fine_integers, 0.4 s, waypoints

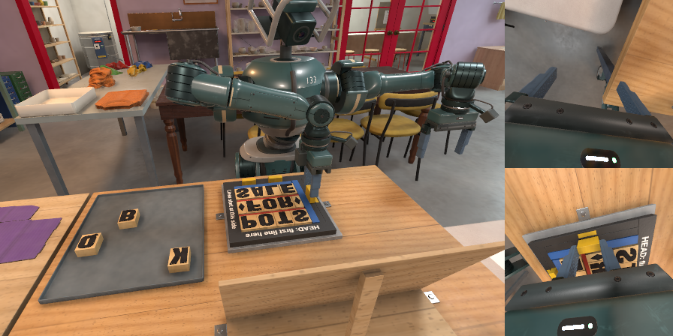R 386 -6 65, 0 0 -100, 100 2 0, 39. L 340 381 115, 0 1 -100, 2 -100 -1, 110. Base. Camera 978 -230 482, -86 10 -50, 13 99 -2
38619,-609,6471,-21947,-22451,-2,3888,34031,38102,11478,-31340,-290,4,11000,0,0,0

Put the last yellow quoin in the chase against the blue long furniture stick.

38619,-643,5732,-22025,-22382,-4,3080,34031,38111,11472,-31454,-269,-10,11000,-27,11,-1
